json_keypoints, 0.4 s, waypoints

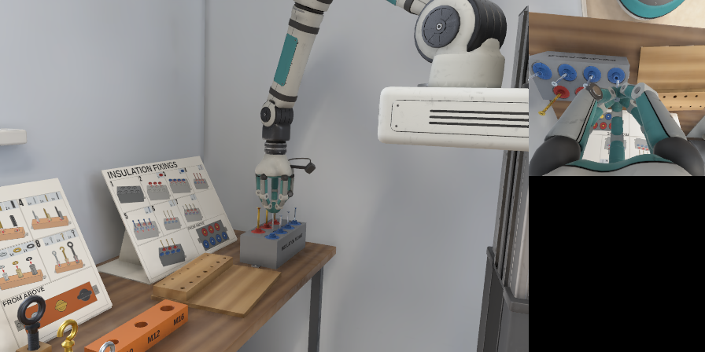R 474 -257 161, 0 0 -100, 82 57 0, 0, tips 0 -8 145, 8 -3 143, 5 6 144, -4 6 145, -7 -2 144. Base. Camera 99 858 432, 34 -93 -15, -94 -35 3
{"arm": {"points": [474.3, -257.3, 281.2, 466.2, -262.7, 161.2, 482.6, -251.3, 161.3], "thumb": [0.0, -7.9, 145.1], "index": [7.7, -3.1, 143.4], "middle": [4.9, 5.5, 143.9], "ring": [-3.6, 5.6, 144.5], "little": [-6.7, -2.5, 143.7]}, "base": [0.0, 0.0, 0.000]}

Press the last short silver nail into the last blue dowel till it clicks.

{"arm": {"points": [476.2, -259.4, 268.0, 468.0, -264.8, 148.0, 484.4, -253.4, 148.0], "thumb": [0.0, 2.6, 138.6], "index": [-0.7, 0.9, 138.5], "middle": [-4.1, -9.5, 130.9], "ring": [5.4, -8.4, 133.0], "little": [7.8, 1.5, 133.2]}}
